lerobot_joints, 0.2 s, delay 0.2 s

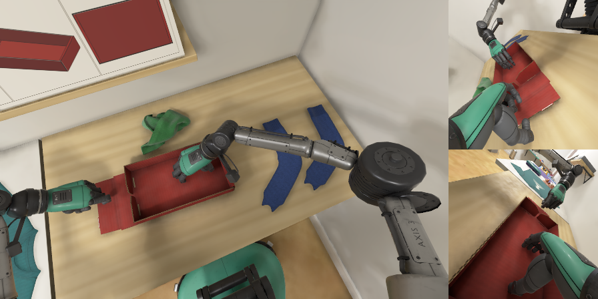R joints 79 36 -92 83 107 -48 -53, 505 -41 16, 1 1 -100, 4 100 1, 81, tips 16 -3 124, 21 92 125, 4 95 125, -13 95 122, -28 95 107. L joints 44 33 -18 65 79 -97 -88, 524 267 24, -1 -9 -100, 6 99 -9, 22, tips 17 -21 106, 17 -73 107, 6 -43 74, -10 -40 66, -21 -39 60. Torso joints 241. Base. Camera 300 -54 676, 35 -14 -93, -38 -93 0
{"right_j1.pos": 79.2, "right_j2.pos": 35.8, "right_j3.pos": -92.4, "right_j4.pos": 82.9, "right_j5.pos": 106.6, "right_j6.pos": -48.3, "right_j7.pos": -53.5, "right_grip.pos": 84, "right_thumb_x.pos": 15.6, "right_thumb_y.pos": -2.6, "right_thumb_z.pos": 124.3, "right_index_x.pos": 21.1, "right_index_y.pos": 91.8, "right_index_z.pos": 125.3, "right_middle_x.pos": 3.6, "right_middle_y.pos": 94.9, "right_middle_z.pos": 124.5, "right_ring_x.pos": -12.8, "right_ring_y.pos": 94.6, "right_ring_z.pos": 121.7, "right_little_x.pos": -27.7, "right_little_y.pos": 94.5, "right_little_z.pos": 107.2, "left_j1.pos": 44.5, "left_j2.pos": 32.8, "left_j3.pos": -18.4, "left_j4.pos": 64.7, "left_j5.pos": 79.5, "left_j6.pos": -96.8, "left_j7.pos": -87.6, "left_grip.pos": 23, "left_thumb_x.pos": 16.7, "left_thumb_y.pos": -21.3, "left_thumb_z.pos": 106.3, "left_index_x.pos": 16.7, "left_index_y.pos": -72.9, "left_index_z.pos": 107.5, "left_middle_x.pos": 6.2, "left_middle_y.pos": -43.4, "left_middle_z.pos": 74.1, "left_ring_x.pos": -9.8, "left_ring_y.pos": -40.3, "left_ring_z.pos": 66.2, "left_little_x.pos": -21.3, "left_little_y.pos": -39.2, "left_little_z.pos": 59.9, "t1.pos": 240.7, "forward.pos": 0.0, "left.pos": 0.0, "turn_left.pos": 0.0}

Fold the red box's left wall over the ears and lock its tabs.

{"right_j1.pos": 78.0, "right_j2.pos": 34.8, "right_j3.pos": -93.2, "right_j4.pos": 81.0, "right_j5.pos": 106.3, "right_j6.pos": -48.2, "right_j7.pos": -54.5, "right_grip.pos": 81, "right_thumb_x.pos": 14.6, "right_thumb_y.pos": 1.0, "right_thumb_z.pos": 124.7, "right_index_x.pos": 21.1, "right_index_y.pos": 93.4, "right_index_z.pos": 125.4, "right_middle_x.pos": 3.7, "right_middle_y.pos": 93.4, "right_middle_z.pos": 125.1, "right_ring_x.pos": -12.7, "right_ring_y.pos": 95.3, "right_ring_z.pos": 121.6, "right_little_x.pos": -28.1, "right_little_y.pos": 95.4, "right_little_z.pos": 106.8, "left_j1.pos": 44.6, "left_j2.pos": 31.2, "left_j3.pos": -19.6, "left_j4.pos": 60.4, "left_j5.pos": 78.1, "left_j6.pos": -94.5, "left_j7.pos": -91.0, "left_grip.pos": 23, "left_thumb_x.pos": 16.7, "left_thumb_y.pos": -21.4, "left_thumb_z.pos": 106.3, "left_index_x.pos": 16.3, "left_index_y.pos": -72.2, "left_index_z.pos": 108.0, "left_middle_x.pos": 6.2, "left_middle_y.pos": -43.3, "left_middle_z.pos": 74.0, "left_ring_x.pos": -9.9, "left_ring_y.pos": -39.9, "left_ring_z.pos": 66.1, "left_little_x.pos": -21.0, "left_little_y.pos": -39.5, "left_little_z.pos": 59.7, "t1.pos": 239.8, "forward.pos": 0.0, "left.pos": 0.0, "turn_left.pos": 0.0}
